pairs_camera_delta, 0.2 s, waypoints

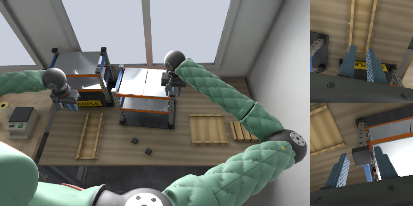R 89 -49 1003, 3 59 81, -99 -7 9, 45. L -393 28 979, 3 59 81, -99 -8 9, 19. Base. Camera 1107, -3 -59 -81

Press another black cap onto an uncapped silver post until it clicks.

R: position x=-2 y=-2 z=-11 rotation rx=+0.0 ry=-0.1 rz=+0.0 | L: position x=+0 y=+0 z=+0 rotation rx=+0.0 ry=+0.1 rz=-0.1 | base forward=+0 left=+0 turn_left=+0.0
